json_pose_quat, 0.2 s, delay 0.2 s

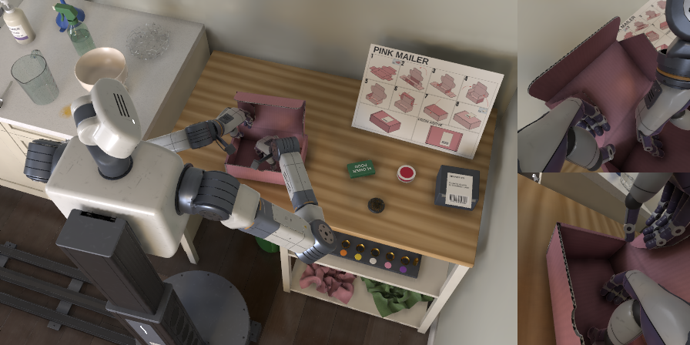R 463 -218 817, 1 0 -100, 68 73 0, 54, tips 15 13 124, 22 83 125, 4 81 125, -13 81 121, -28 82 109. L 502 -137 926, 33 -16 -93, -84 40 -37, 21, tips 15 -29 124, 21 -65 125, 4 -65 125, -12 -65 121, -28 -68 109. Base. Camera -503 -559 2399, 49 19 -85, 26 -96 -7
{"right": {"position": [0.463, -0.218, 0.817], "rotation": [0.005, 0.367, 0.930, 0.000], "gripper": 0.054, "thumb": [0.015, 0.013, 0.124], "index": [0.022, 0.083, 0.125], "middle": [0.004, 0.081, 0.125], "ring": [-0.013, 0.081, 0.121], "little": [-0.028, 0.082, 0.109]}, "left": {"position": [0.502, -0.137, 0.926], "rotation": [0.099, -0.523, 0.831, -0.162], "gripper": 0.021, "thumb": [0.015, -0.029, 0.124], "index": [0.021, -0.065, 0.125], "middle": [0.004, -0.065, 0.125], "ring": [-0.012, -0.065, 0.121], "little": [-0.028, -0.068, 0.109]}, "base": [0.000, 0.000, 0.000]}

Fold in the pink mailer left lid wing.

{"right": {"position": [0.462, -0.220, 0.806], "rotation": [0.000, 0.367, 0.930, -0.003], "gripper": 0.039, "thumb": [0.014, 0.018, 0.124], "index": [0.021, 0.082, 0.125], "middle": [0.003, 0.081, 0.126]}, "left": {"position": [0.513, -0.148, 0.925], "rotation": [0.108, -0.571, 0.800, -0.149], "thumb": [0.015, -0.029, 0.125], "index": [0.021, -0.065, 0.126], "middle": [0.005, -0.067, 0.125]}}
